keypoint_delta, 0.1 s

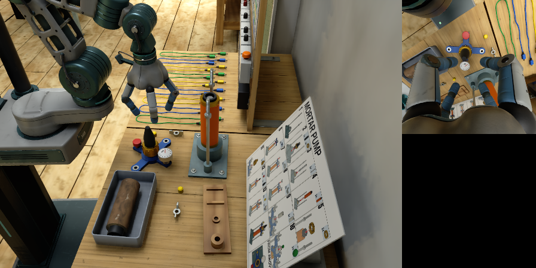R -151 595 779, 0 100 0, 98 0 22, 72, tips 0 -46 158, 45 0 158, 0 46 158, -46 0 158. Base. Camera 794, -1 67 74, 100 1 0

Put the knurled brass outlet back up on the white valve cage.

R494508499504500502496500497i500500500m500500500r500500500 B500500500
